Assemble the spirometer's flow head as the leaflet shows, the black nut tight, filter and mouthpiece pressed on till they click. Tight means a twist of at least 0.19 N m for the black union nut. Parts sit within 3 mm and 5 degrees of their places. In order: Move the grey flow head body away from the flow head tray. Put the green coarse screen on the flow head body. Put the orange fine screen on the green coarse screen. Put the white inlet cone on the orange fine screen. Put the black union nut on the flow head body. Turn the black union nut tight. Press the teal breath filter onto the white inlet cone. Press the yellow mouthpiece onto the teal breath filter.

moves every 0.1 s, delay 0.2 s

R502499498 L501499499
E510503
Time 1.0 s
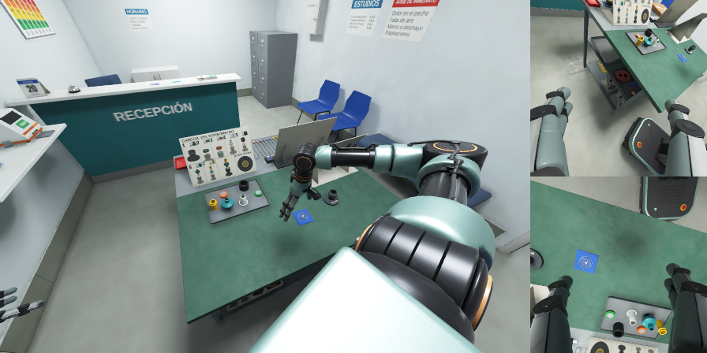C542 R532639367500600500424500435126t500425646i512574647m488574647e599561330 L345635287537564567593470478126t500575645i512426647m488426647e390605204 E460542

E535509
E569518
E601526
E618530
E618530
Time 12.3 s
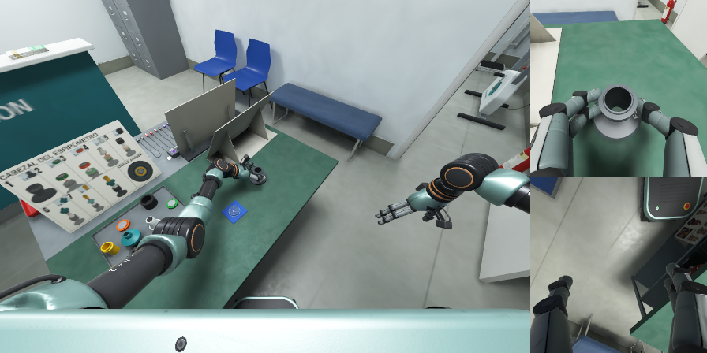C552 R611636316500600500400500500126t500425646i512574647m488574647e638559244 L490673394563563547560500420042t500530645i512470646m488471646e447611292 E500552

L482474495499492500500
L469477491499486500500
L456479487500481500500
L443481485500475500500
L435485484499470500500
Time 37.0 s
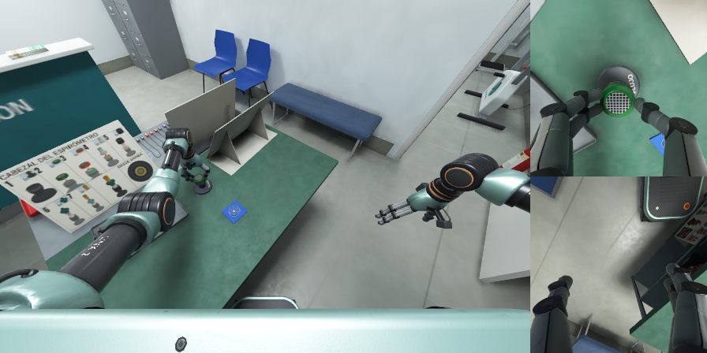C552 R611636316500600500400500500126t500425646i512574647m488574647e639557244 L423667382500600500599500512043t500530645i512470646m488470646e430599303 E500552

L499500499
Lt500490498i500508499m500507499
L499501499t500497500i500503500m500502500
Lt500501500i500499500m500499500
Lt500502500i500498500m500498500
L499500499t500503500i500497500m500497500
Lt500504500i500496500m500496500
L499497498t500508500i500493500m500493500
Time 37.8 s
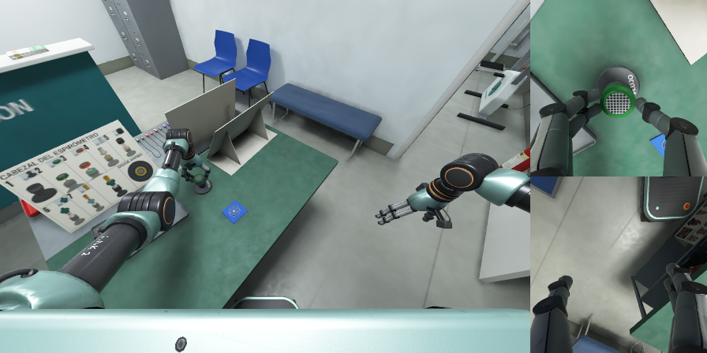C552 R611636316500600500400500500126t500425646i512574647m488574647e639557244 L423668382500600500599500512047t500532646i512469646m488468646e430598303 E500552

hold
L499496498i500495500
L499488499m500498500
L497480498502499500500
L492481494508498501500
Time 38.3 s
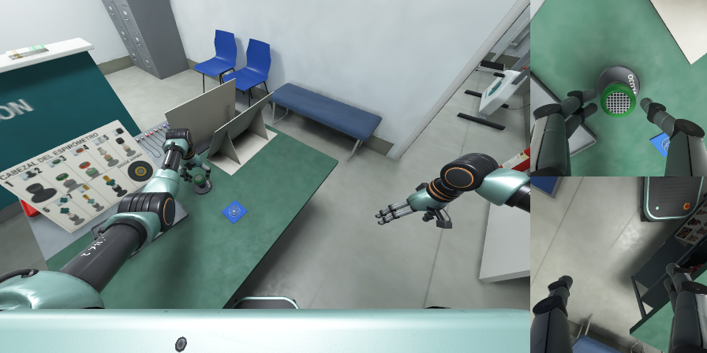C552 R611636316500600500400500500126t500425646i512574647m488574647e639557244 L423667382500600500599500512061t500540646i512462646m488462646e430599302 E500552

L488489489513498502500
L485492487515498502500
L483493487517497502500
L479495484521496504500
L475497482525495505500
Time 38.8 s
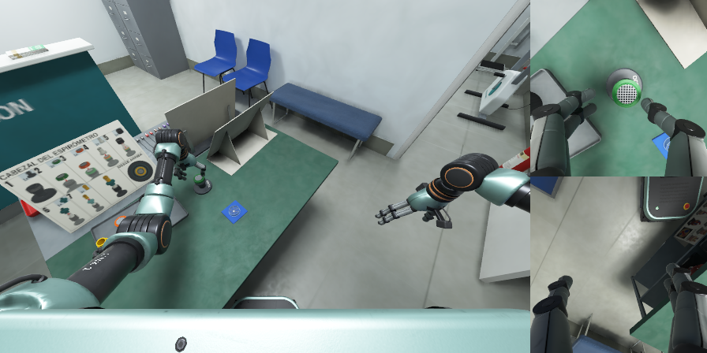C552 R611636316500600500400500500126t500425646i512574647m488574647e639557244 L418659379497598519599500515063t500541646i512461646m488461646e424614286 E500552

L469498477529494506500
L460497472531493507500
L452498467530492507500
L444499463523491506500
L442500463512490504500
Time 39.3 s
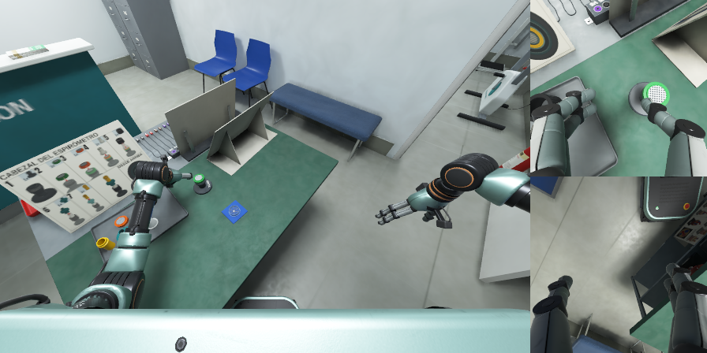C552 R611636316500600500400500500126t500425646i512574647m488574647e639557244 L404657370485581557597501525063t500541646i512461646m488461646e412624259 E500552

L439501463502489501500
L440502465493489497500
L440503467482489491500
L446504470474490487500
L452503475469491484500
